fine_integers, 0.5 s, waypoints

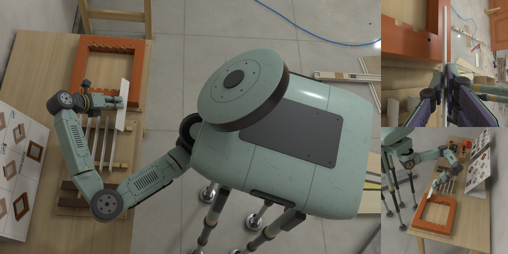R 556 -89 96, -50 -58 -64, -68 -19 70, 5. Base. Camera 155 585 1451, 8 -44 -89, -95 -31 7
55640,-8866,9584,19287,-12063,-1648,488,0,0,0

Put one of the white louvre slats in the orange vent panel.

55638,-8835,9590,19308,-12080,-1622,0,6182,-8963,1
